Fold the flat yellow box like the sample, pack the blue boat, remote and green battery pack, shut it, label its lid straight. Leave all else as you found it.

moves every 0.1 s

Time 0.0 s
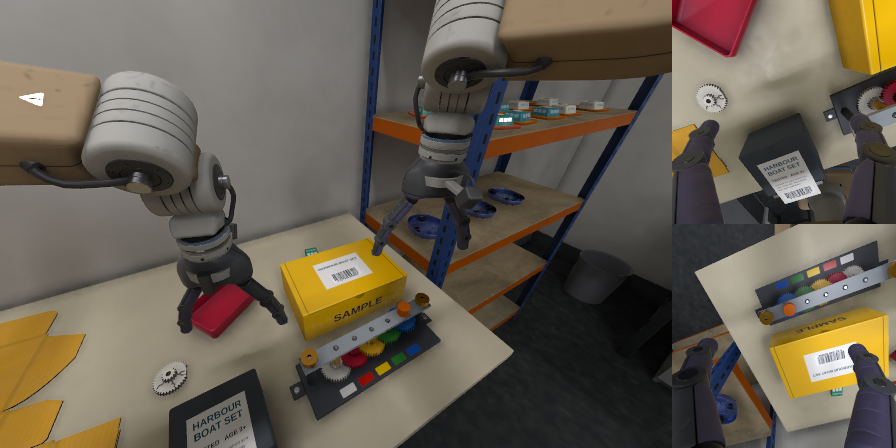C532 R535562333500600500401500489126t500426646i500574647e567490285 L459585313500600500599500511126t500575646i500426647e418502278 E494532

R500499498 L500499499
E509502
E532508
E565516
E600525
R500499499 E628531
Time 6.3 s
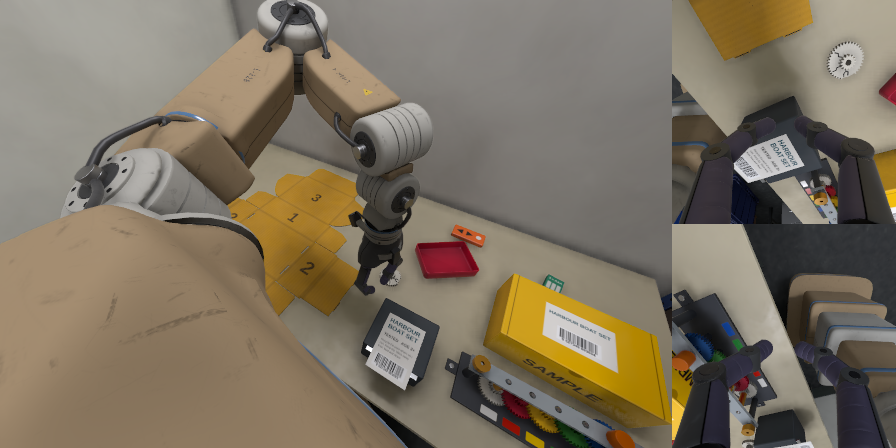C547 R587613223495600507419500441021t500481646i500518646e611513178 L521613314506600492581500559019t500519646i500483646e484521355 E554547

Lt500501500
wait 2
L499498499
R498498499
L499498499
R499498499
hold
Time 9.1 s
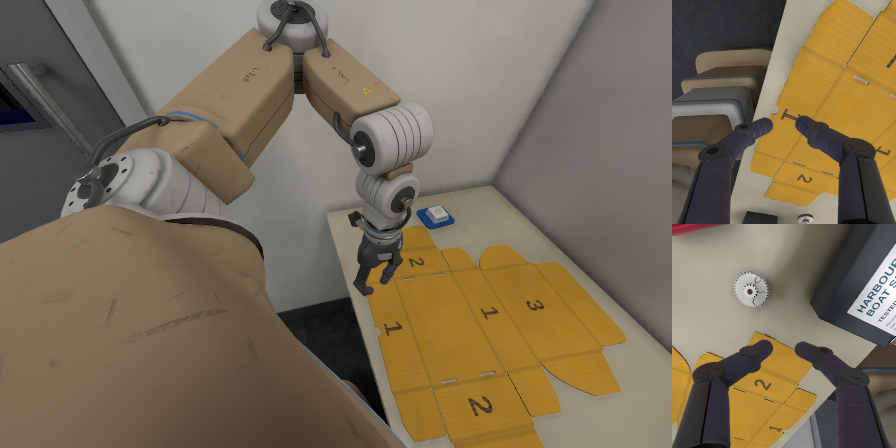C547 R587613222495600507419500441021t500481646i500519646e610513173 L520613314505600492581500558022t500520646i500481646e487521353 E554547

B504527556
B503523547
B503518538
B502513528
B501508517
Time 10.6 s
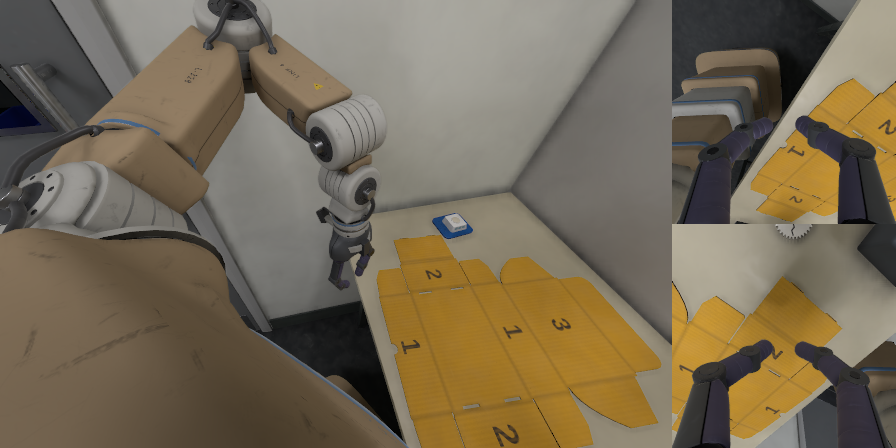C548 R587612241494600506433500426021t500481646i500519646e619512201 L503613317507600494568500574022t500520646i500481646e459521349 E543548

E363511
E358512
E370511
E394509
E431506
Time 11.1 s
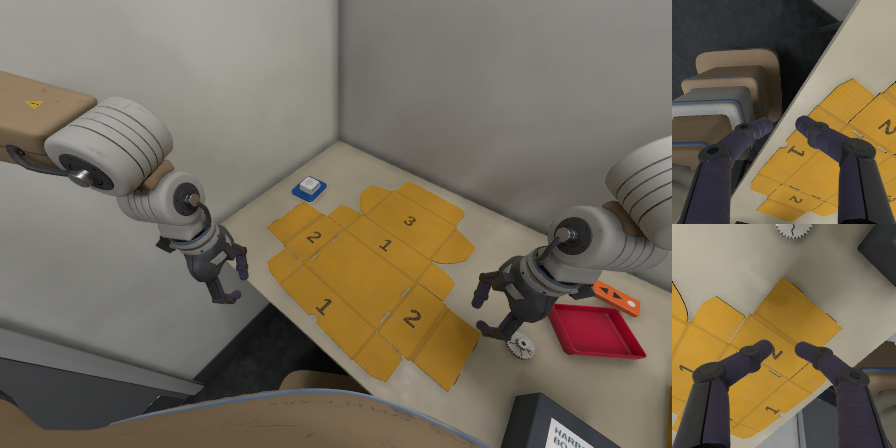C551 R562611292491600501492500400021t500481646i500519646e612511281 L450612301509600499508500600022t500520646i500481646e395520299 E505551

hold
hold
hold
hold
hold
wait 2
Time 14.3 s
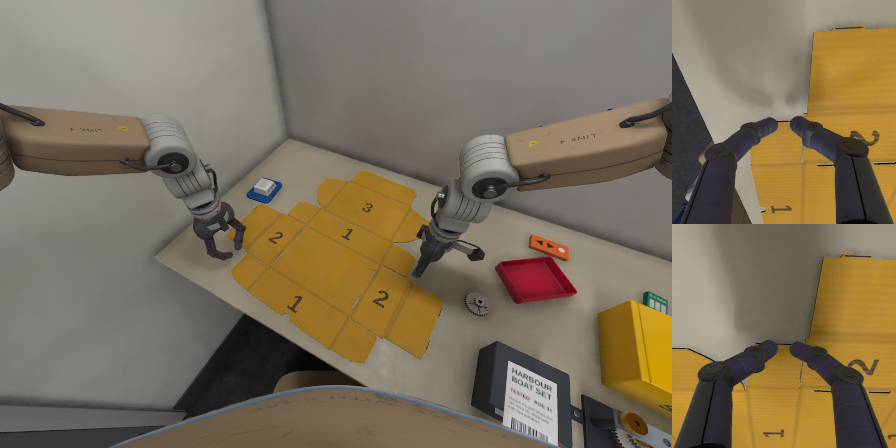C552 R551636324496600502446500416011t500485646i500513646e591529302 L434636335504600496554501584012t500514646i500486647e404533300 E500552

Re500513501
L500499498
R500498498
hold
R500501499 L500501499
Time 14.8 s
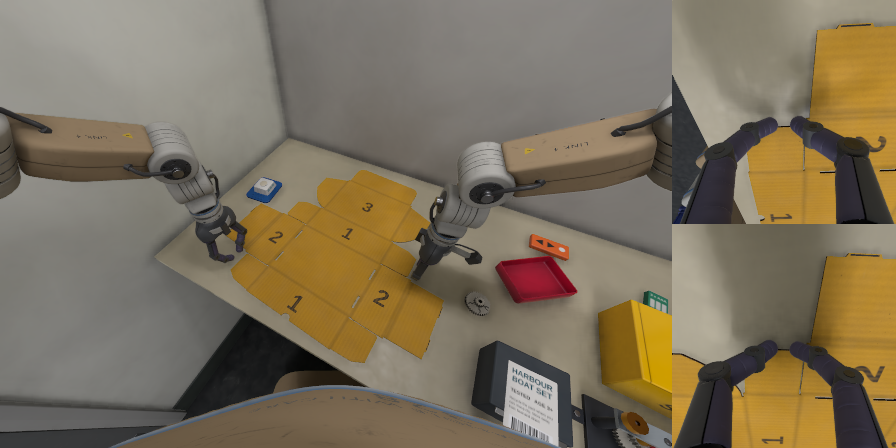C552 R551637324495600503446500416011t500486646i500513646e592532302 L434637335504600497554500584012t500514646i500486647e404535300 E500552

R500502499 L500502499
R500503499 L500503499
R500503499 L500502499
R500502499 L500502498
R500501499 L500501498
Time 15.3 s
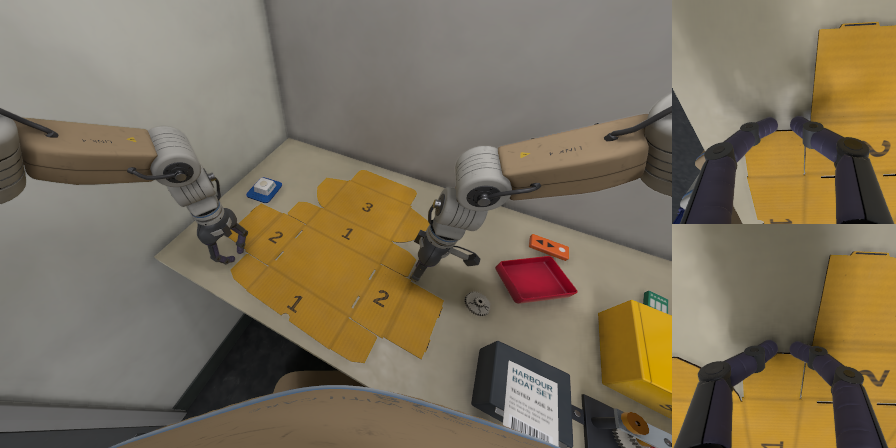C552 R550638324495600503447500415011t500486646i500513646e591533303 L434639334504600497554500584012t500514646i500486647e405536300 E500552

R501501499 L500501499
R501501498 L500500499
R500501498 L501501499
R500501499
R500499499 L500498499
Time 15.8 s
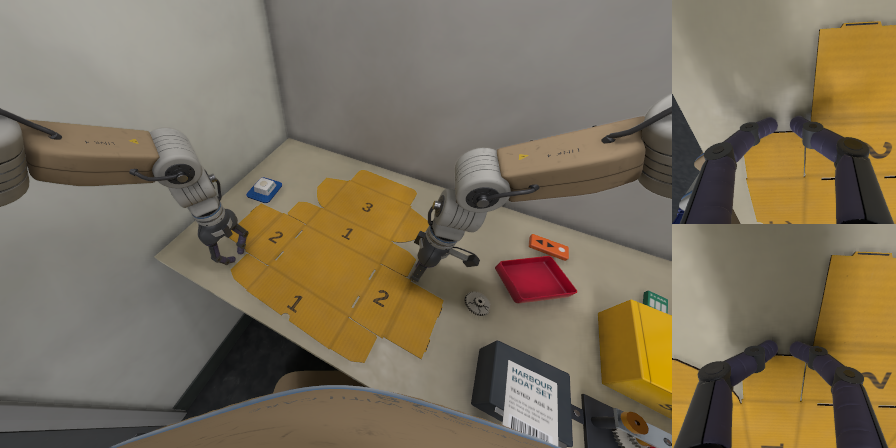C552 R551639324496600503447500415011t500486646i500514646e591534303 L434639335504600497553500585012t500514646i500486647e405536301 E500552

hold
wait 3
Rt500500501i500501501
hold
R498499498t500499501 L502499499
R496499497 L505499499
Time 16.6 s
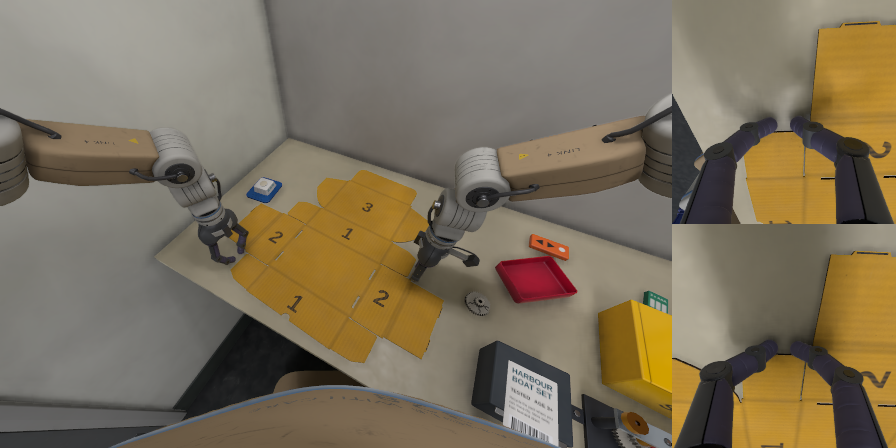C552 R550639324496600503446500416012t500485647i500514647e591534303 L434639335504600497553500584012t500514646i500486647e405536300 E500552

R494499497 L507499499
R494499498 L506499499
R497499500500499500500 L505499497500499500500
R500499502500498500500 L503499494500497500500
R503499506500495500500t500500499 L502499488500495500500
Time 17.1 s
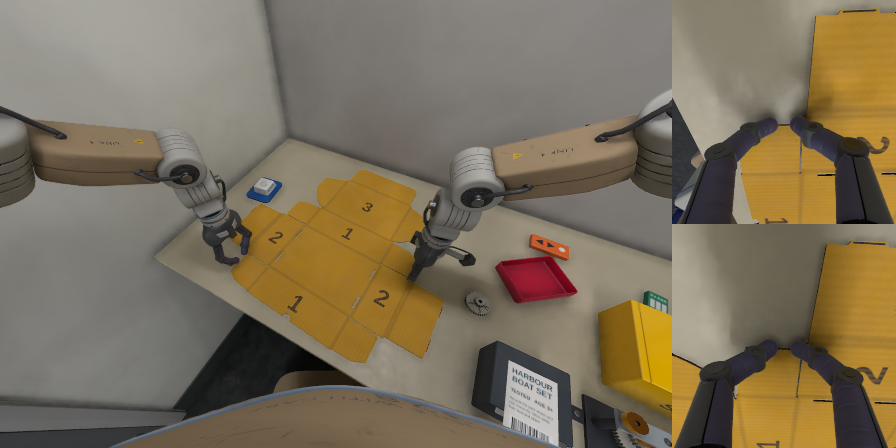C552 R549639324496600503448500414012t500485647i500514647e589534303 L437639334504600497551500586012t500514646i500486647e406537301 E500552

R504499510500493500500i500500499 L503499482500493499500
R505499514500490500500 L504499476500491500500
R505499517500488500500e496506502 L505499471500489500500
R505498520500486500500e495508501 L508499467500486500500
R505499521501486500500e492506503 L510499465500485500500
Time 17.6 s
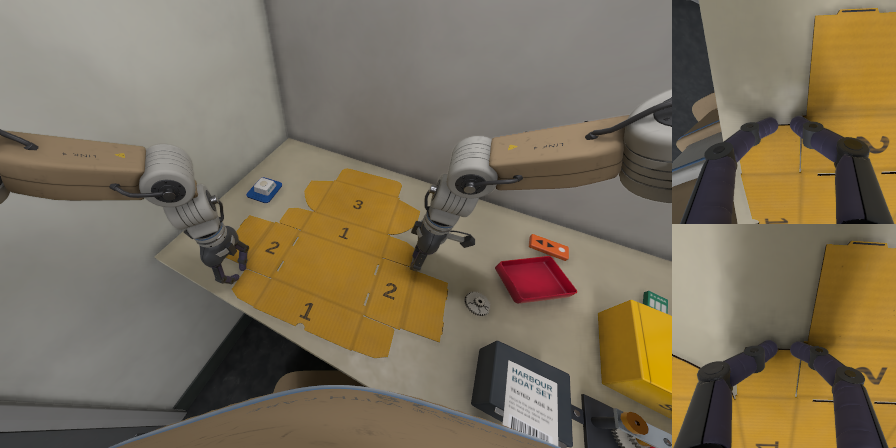C552 R551639333495600501466499406012t500485646i500514646e588536304 L440640320505600499534500594012t500514646i500486647e399538298 E500552

R503499522501485500500e488505502 L512499463500485500500
R502499521500485500500e485508504 L512500463499485500500
R500498521500485500500t500501500i500497499 L514499465499485499500i500499500
R499499519501487500500t500506498i500491497 L514499469499487500500
R498499515501489500500t500511496i500484494e484508502 L513499473500489500500
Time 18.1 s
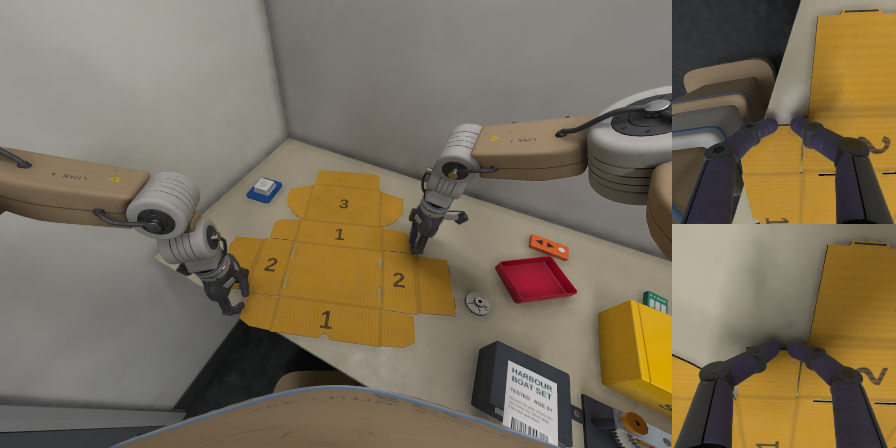C552 R551639344495600500491500400003t500489645i500509644e581538305 L446639304505600500509500600012t500514646i500486646e398540297 E500552

R498499512501491500500t500498501i500503502e486510502 L512499477500490500500
R498499508500493500500 L509499484500493500500
R499498504500495500500i500508503 L506499489499495500500
R502493490 L500496489499498498500
R506486474501500501500 L493492488500499496500
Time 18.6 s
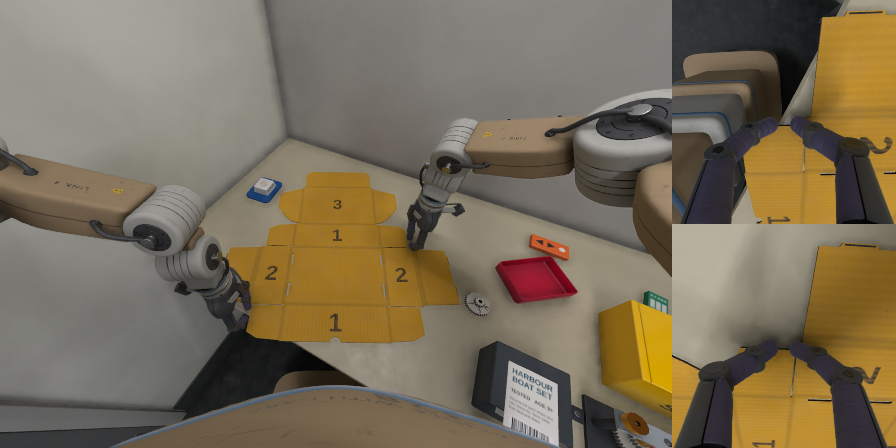C552 R551638344495600500500500400011t500486646i500513647e579539305 L449638296507600500500500600012t500515646i500486646e399542298 E500552

R506484458501500502500 L493492490
R504488449500500502500 L497495494
R503493445499500502500
R502497445499500502500 L500499500
R501500444
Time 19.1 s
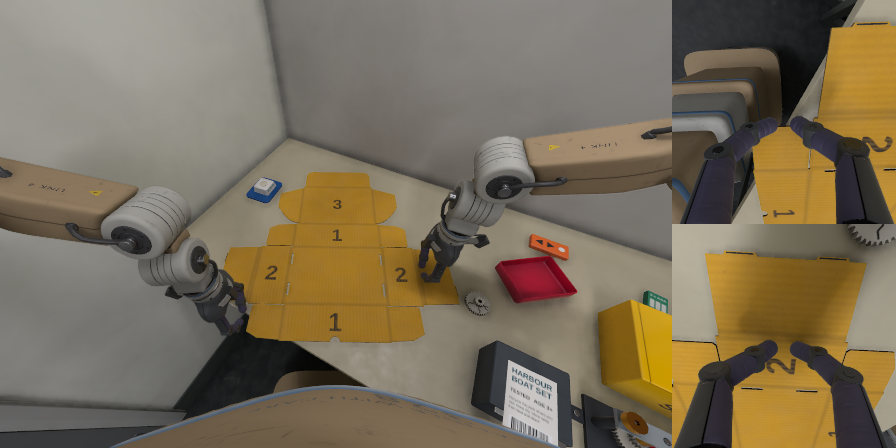C552 R553634319491600501500501400011t500486646i500514647e599534300 L447637295509600500499500600012t500515646i500486646e395541296 E500552

R500503444e514502494
R500505443
R500506446
R500504461
R500501482
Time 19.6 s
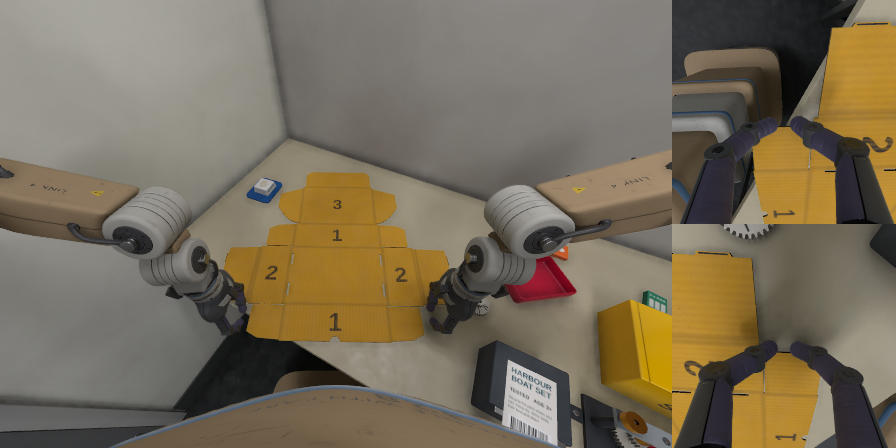C552 R553637296491600501500501400012t500486646i500514647e604537298 L447637295509600500499500600012t500515646i500486646e395541296 E500552

hold
hold
hold
R499501499 L499500500
R499503499500501500500 L499502501500501500500
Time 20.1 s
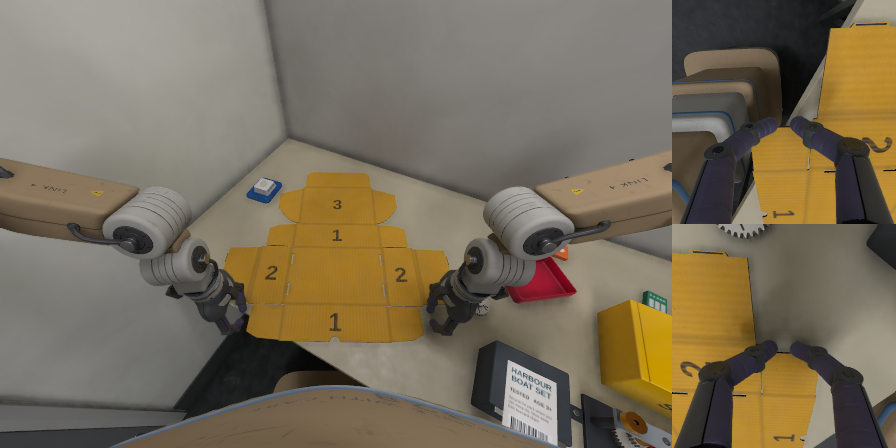C552 R553637295491600500500500400012t500486646i500514647e604537298 L447638296508600500500500600012t500515646i500486646e395541296 E500552

R499504498 L499503502
R499504498 L499502502500501500500
R499503499 L499501501
L499501500
R500500499 L500501499
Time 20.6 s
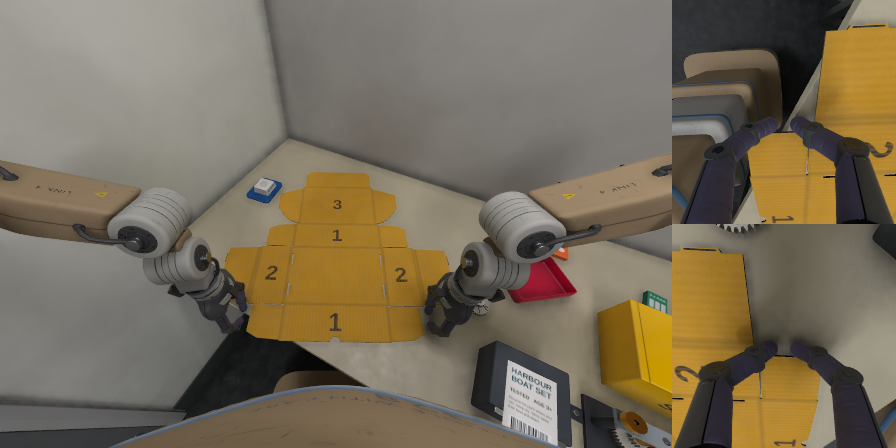C552 R552639295491600500499500400012t500486646i500514647e603539298 L447639296508600500501500600012t500515646i500486646e395542296 E500552

R500501498
R500501499500501500500 L501500499
R500498499500500500500 L500499499
hold
hold
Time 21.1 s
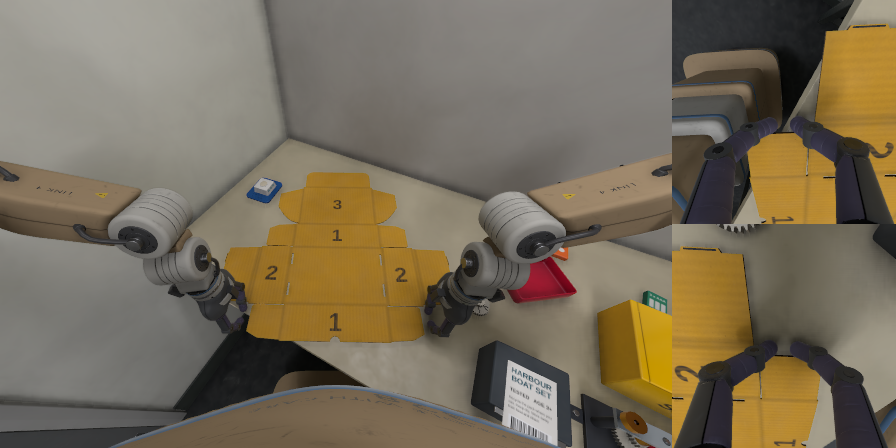C552 R552639295491600500499500400012t500485646i500514646e603539298 L447639296508600500501500600012t500514646i500486646e395542296 E500552

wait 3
R500499499 L501498499
R500500499 L502498499
L504499499
R499500499 L504501499
R497500499 L504500499
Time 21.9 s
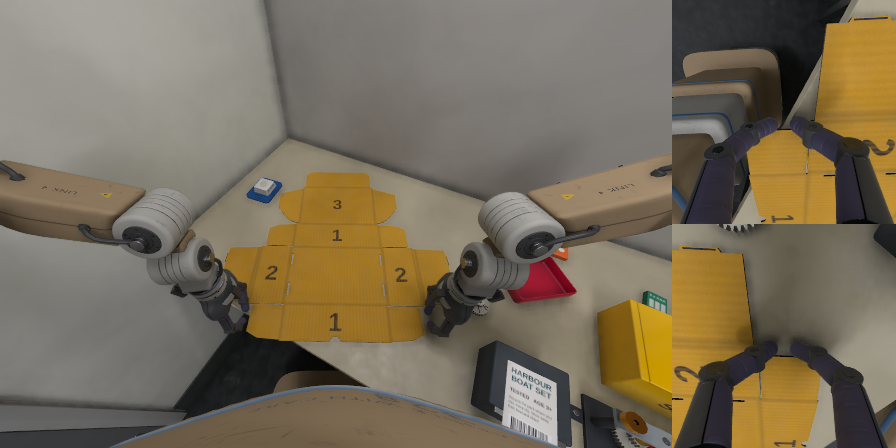C552 R552639295491600500499500400011t500486646i500514646e603539299 L448639297508600500501500600011t500514646i500486646e396543296 E500552

R494500499 L505500499
R492500499 L505500499
R493500499i500501500 L504500499
R495498499500501502500 L502497498500500498500
R498495499500501504500 L501495498500500496500t500502501
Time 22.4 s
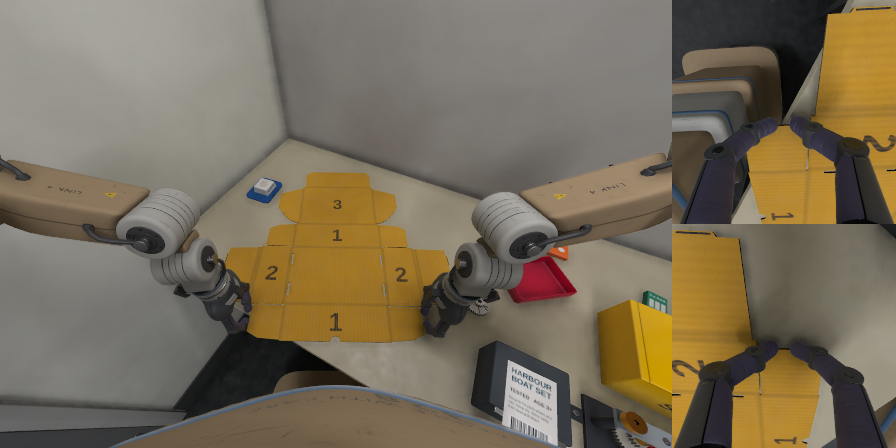C552 R550639295490600500498500400011t500486646i500514646e601540299 L449639296510600500501500600012t500514646i500486646e397543297 E500552

R498492499500500506500 L501492499500500494500
R498490499500499506500 L501490499500501494500
R497487499501500505500 L503486499500501495500
R495483500501500503500 L505483500
R491479500 L509480500500500498500
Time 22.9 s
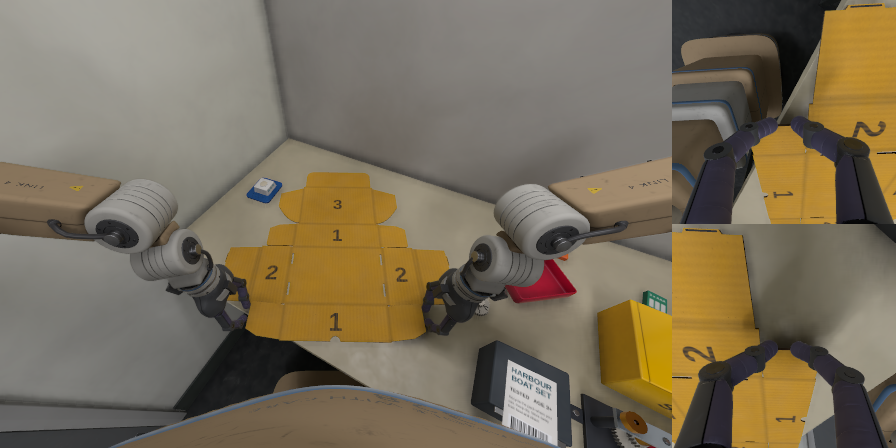C552 R549633295484599500498500400012t500486646i500514646e607537296 L450633296516599500501500600012t500515646i500486646e391540294 E500552

R487478500 L512478499
R483478499t500499501 L517477499
R479479499 L520480499
R475482500 L524482498
R473486500i500500501 L527486498
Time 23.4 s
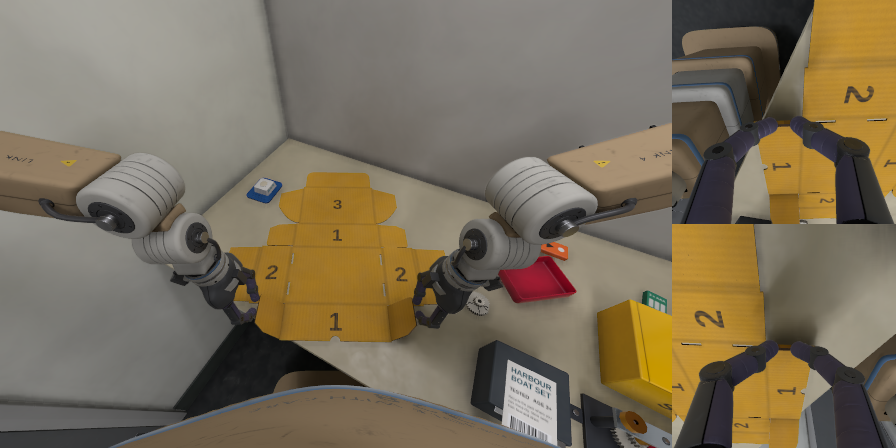C552 R541623296484599501498501400011t500486646i500514646e600530300 L459623297517599500501500600012t500515646i500486646e397534297 E500552

R471491499e473492510 L529490498t500501501
R470495499t500498501 L529495498e529495511
R470500499499500501500 L529500498i500500501
R470505500 L528504498
R474509500 L526509498
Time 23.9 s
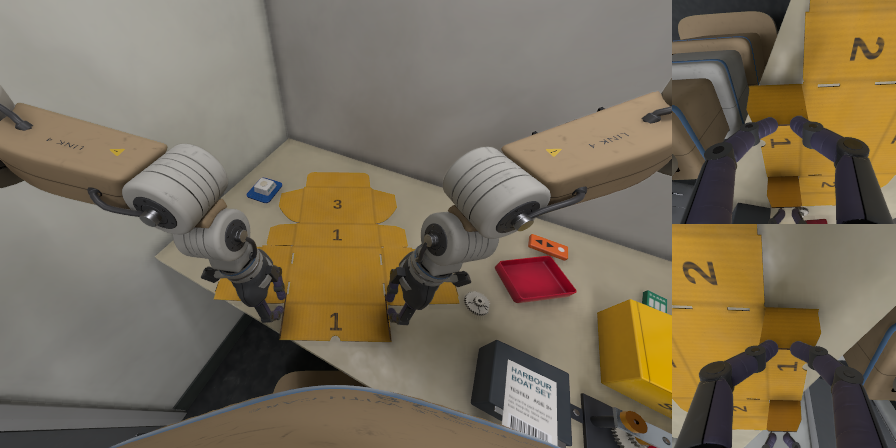C552 R526621296482598500498500400011t500486646i500514647e587527304 L473621297518598500501500600012t500514646i500486647e411531303 E500552

R476513499 L524513498
R479516499 L521516498
R481517499t500499500 L518517498
R486518499 L513518498
R490519499i500500499 L510519498
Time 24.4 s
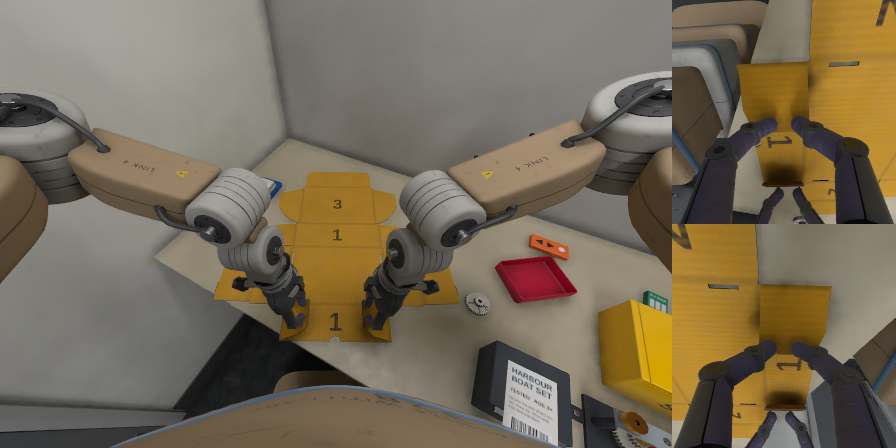C552 R517630296483599500499499400013t500484647i500514647e575535306 L482630296517599499501500600013t500515647i500486647e422538305 E500552

R494518499 L507518499
R497515499 L503516499
R499512499 L501512499t500500499
R500508499t500501499 L500508499
R500504499 Lt500499499i500500499
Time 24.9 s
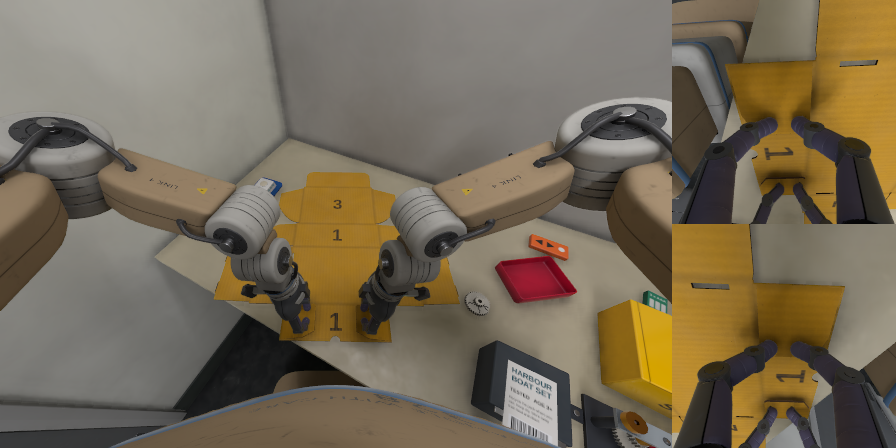C552 R516637296482598500499500400012t500485646i500514646e573541306 L483637296517598500501500600013t500515646i500486647e424544305 E500552

R501501498 L499501499t500499500
R504489498t500503499i500496499 L497489499
R508476498t500509497i500488495 L493476499t500497499i500505498
R514467498t500514494i500480491 L486467499t500493497i500512495
R521466498t500497502i500504502e523470496 L478466499t500501501i500499501e477471497
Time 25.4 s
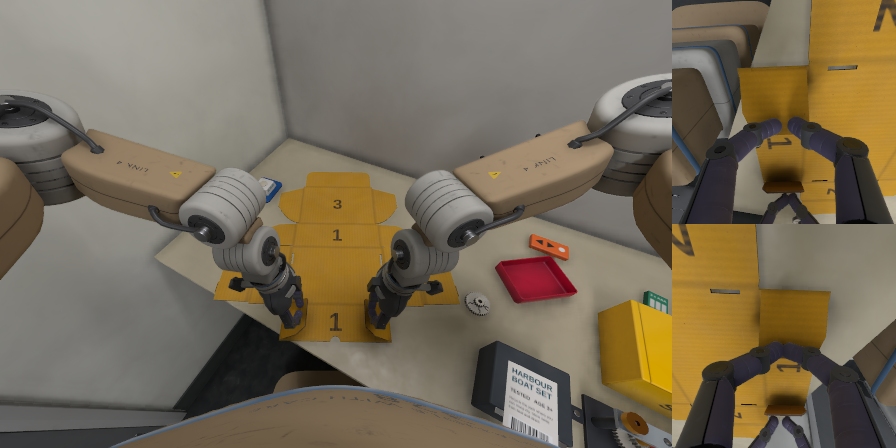C552 R520627295482598500498500400000t500492643i500505642e577535306 L479627296518598500501500600001t500510644i500492643e420538304 E500552

R528469498 L472469499
R533473500 L467473502t500504502
R536481511 L465481512
R537488524500499499500 L463488525500500501500i500499500
R531499537500500498500 L471499538500500502500
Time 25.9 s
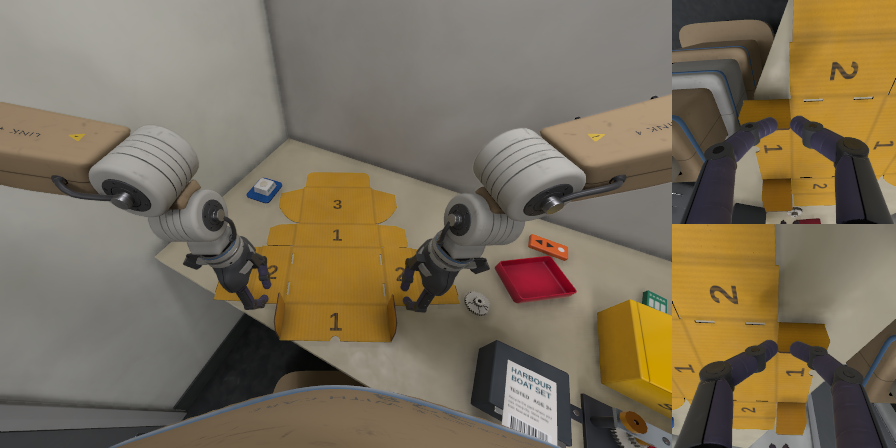C552 R537618302483598500499500400011t500486646i500514646e596525301 L462618303517599500501500600012t500514646i500486647e403529299 E500552

R523508545500500497500 L479508547500500503500
R518513549500500497500 L485513550500500503500
R517514550500500497500 L486514550500500503500
R516513550501500497500e484505507 L486514550501500503500
R516514549501500497500 L486514550501500503500
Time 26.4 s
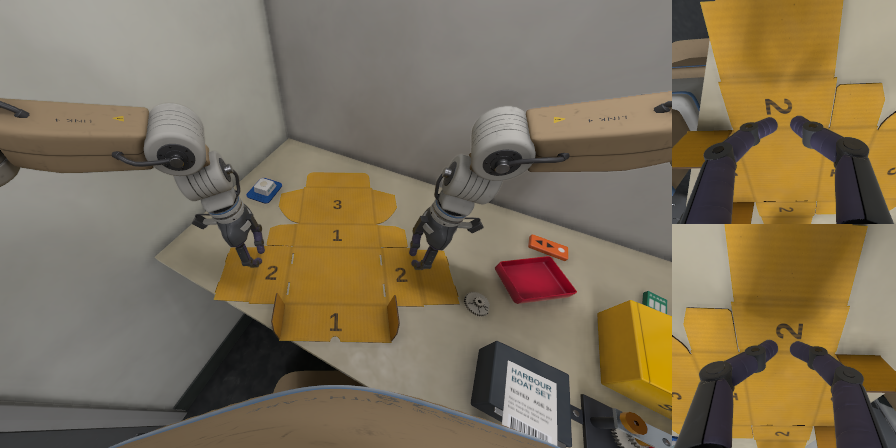C552 R546625327487599499499499400011t500486646i500514647e596529301 L454625328513599499501501600012t500515646i500486646e404532300 E500552

R516513549501500497500 L485514550502500503500
R516515548501500497500 L486515549502500503500
R513522542 L489522543
R510528534502500498500 L492528534501500502500
R505520519 L496521519
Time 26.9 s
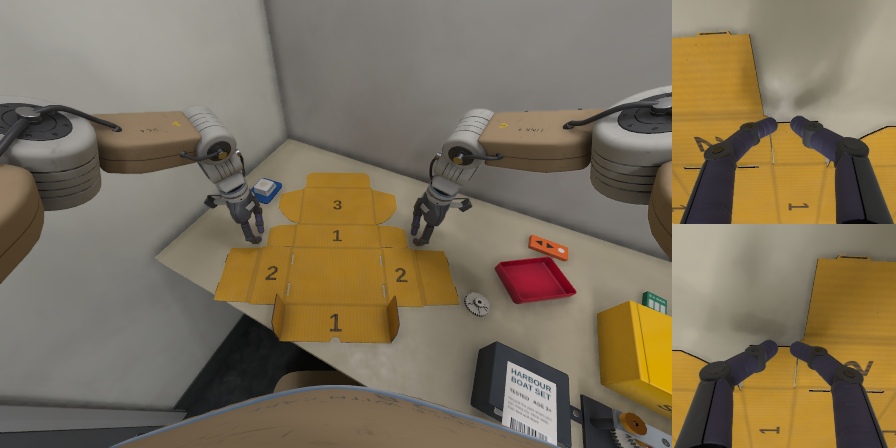C552 R553637349491600499499499400011t500486646i500514647e582537305 L447637350509600498501501600012t500515646i500486646e420540304 E500552

hold
R499499499
hold
hold
hold
hold
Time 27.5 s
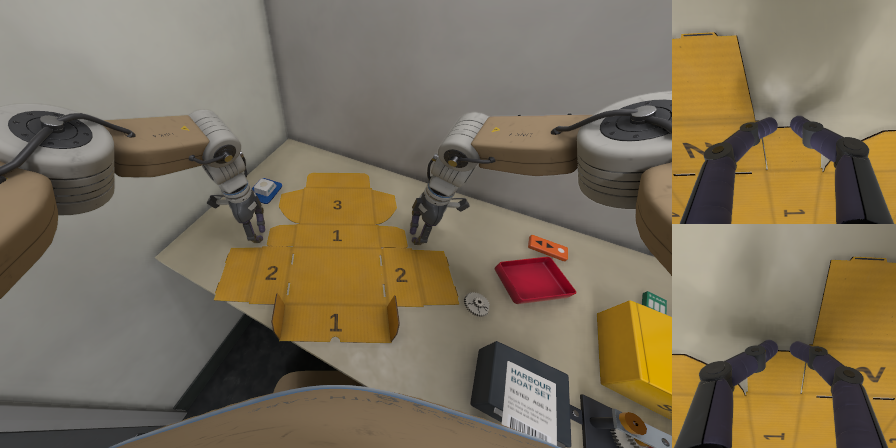C552 R553637350491600500499500400011t500486646i500514647e580539305 L447637351509600500501500600012t500515646i500486646e423542304 E500552

R500499497
R500499496
R500499497 L500498497
hold
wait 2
R500501498 L500502498
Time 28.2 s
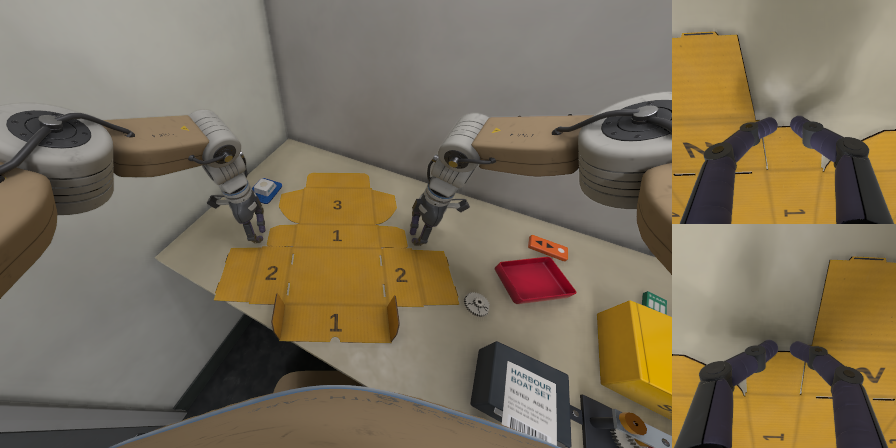C552 R553637349491600500499500400011t500486646i500514647e580539305 L448637351509600500501500600012t500515646i500486646e423542304 E500552

R500504498 L500504498
R500506498 L501506497
R499505499 L501505497
R497503499 L503503497
R495501498 L505500497
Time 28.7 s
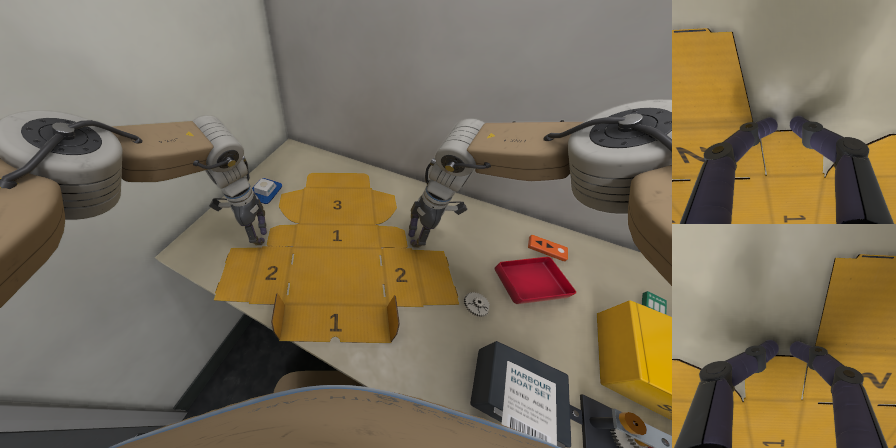C552 R553640350491600500499500400010t500486646i500513646e579541305 L448640351509600500501500600011t500514646i500486646e425544304 E500552

R493500498 L507500497
R493500498 L507500498
R495498498500500502500t500498500 L504498498500500498500
R498496497500500504500 L501495497500500497500
R499493498500500506500 L501492497500500494500t500502500
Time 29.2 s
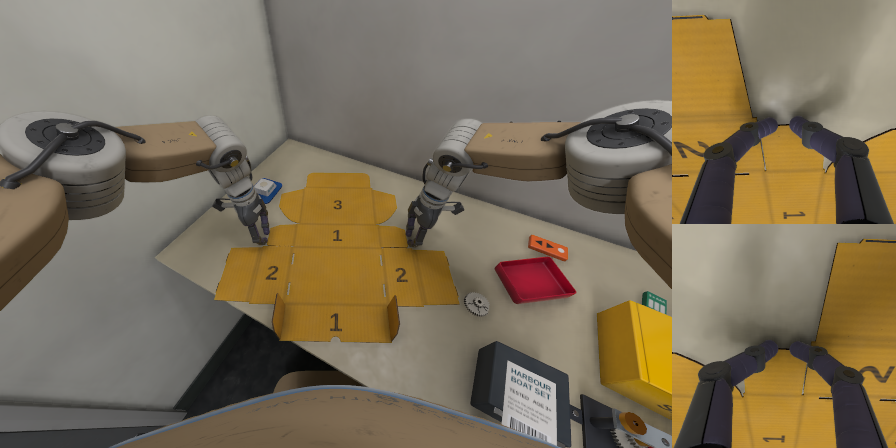C552 R551640349489599500499500400012t500485646i500514646e579541305 L450640351510599500501500600011t500514646i500486646e425544304 E500552

R499489498500500506500 L501489497500500493500
R497485498500499505500t500499501 L503486497500501494500t500501500
R495482498500499503500 L505483498
R491480498 L509480498
R487478498500500501500 L513478497
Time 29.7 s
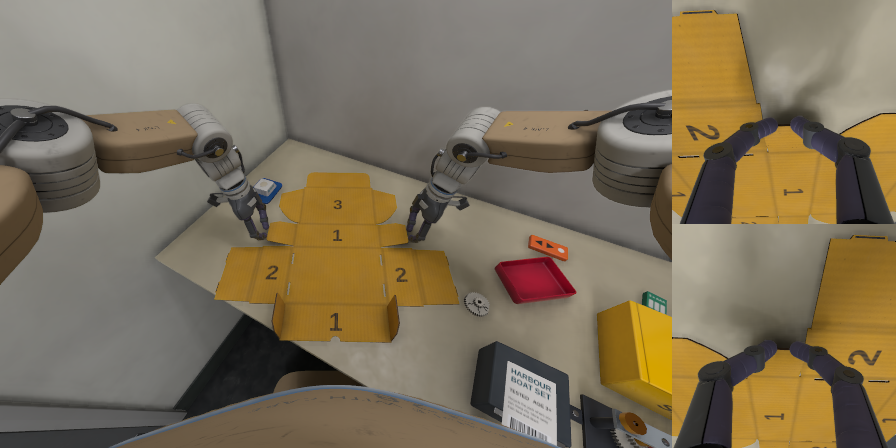C552 R550633349484599500499500400012t500485646i500514647e583537305 L451633351517599500501500600012t500515646i500486646e419540304 E500552

R482477498 L517477497
R478478498 L521478497
R475482498t500500501 L524483497
R473486498t500500501 L527486497t500500501
R471491498t500499500 L529490497
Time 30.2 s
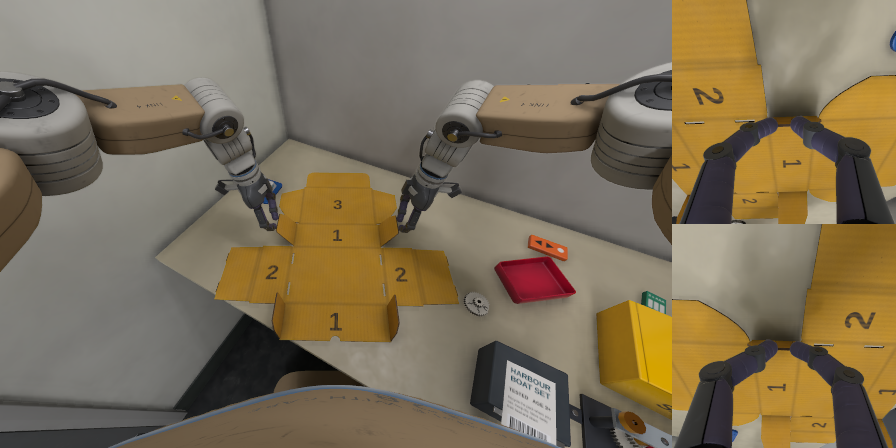C552 R540623350483599501498501400011t500486646i500514647e578532305 L461623351517599500501500600012t500515646i500486646e424534305 E500552

R470496498t500499500 L529495497i500500501
R471501498 L529500496t500501501
R472505498 L528505496
R474509498 L526509497
R476513498 L524513497
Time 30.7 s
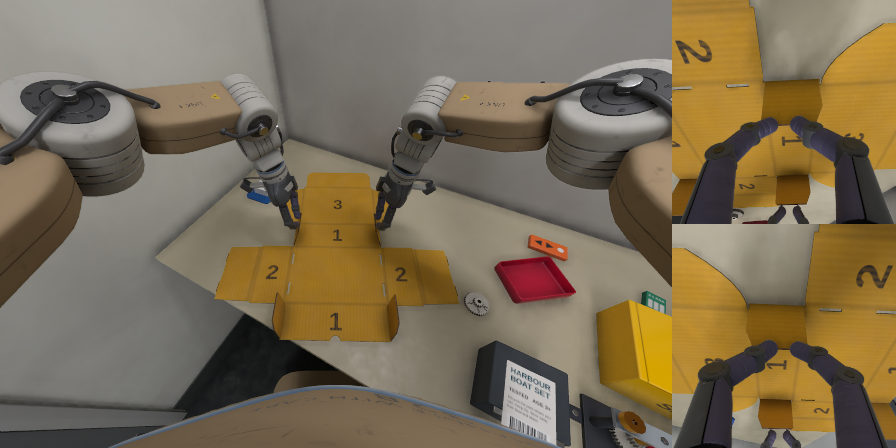C552 R526623350483598500499500400012t500485646i500514646e566533306 L475623351517598500501500600012t500514646i500486647e437536305 E500552

R479517498 L521516497
R482516497 L518516497
R487518497 L513518496e521517495
R490518498 L510519496
R494518498 L505518497
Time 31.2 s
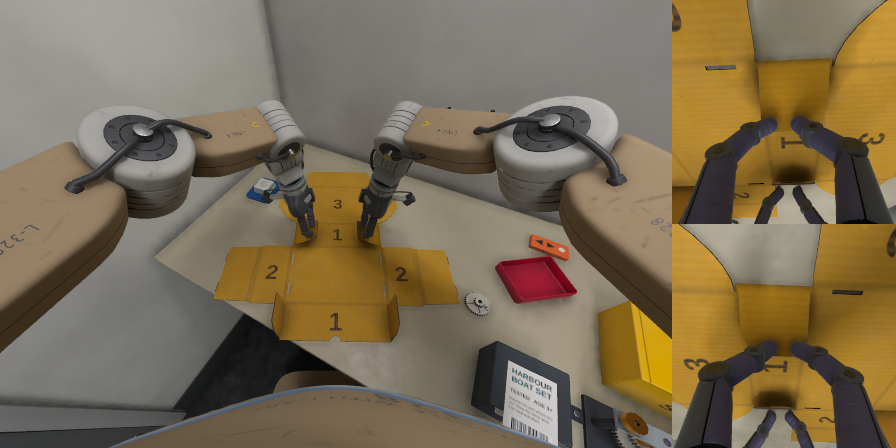C552 R518632350483599500499499400012t500485646i500514647e555541304 L483632350517599499502500600012t500515647i500486647e449543302 E500552

R497515498 L503515498
R500512497 L501512497t500500499
R500508497 L500508497
Rt500501500
R501501497 L498501497
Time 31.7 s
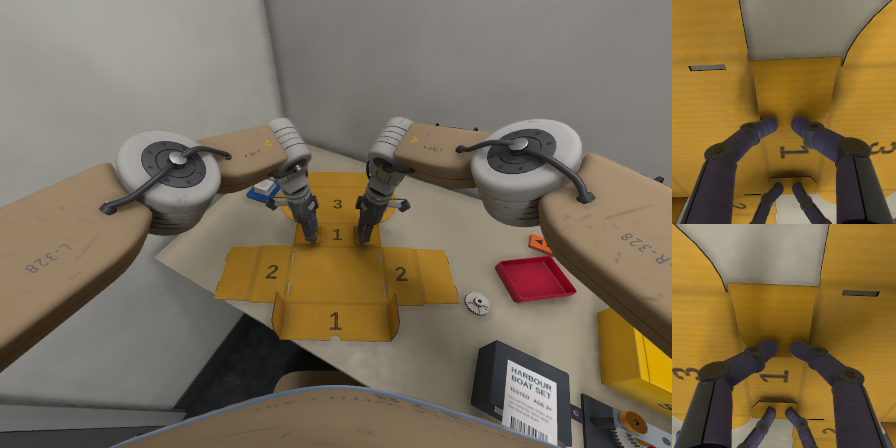C552 R517637351483599500499500400012t500485646i500514646e552545303 L484637351517598500501500600012t500515646i500486646e453548301 E500552

R503490498 L495490498
R508477497 L491477498
R515466497 L484466498
R523464496 L477464496
R529468496 L471468496
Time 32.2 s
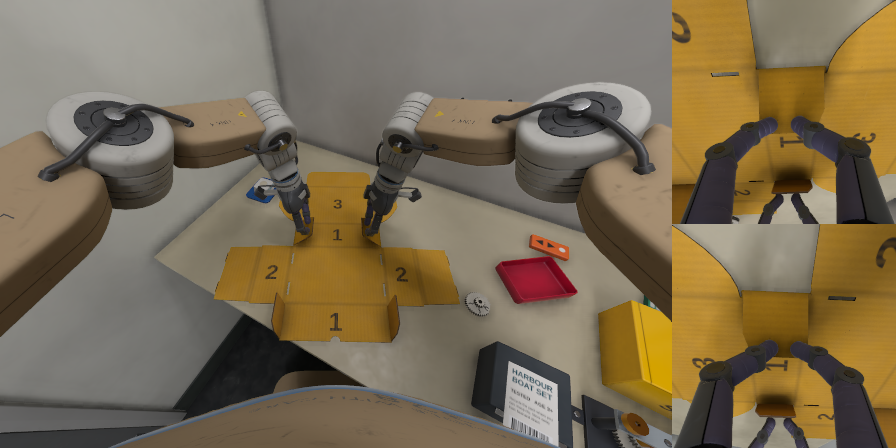C552 R522626350483599501499500400011t500486646i500514647e562536305 L479626350517599500501500600012t500515646i500486647e441538304 E500552

R535473496e533477501 L465473496
R542482492499500498500 L457482493499500502500
R549491487499500496500 L450491489499500504500
R550505479 L450504480500500504500
R545515472500500498500 L454515473500500503500
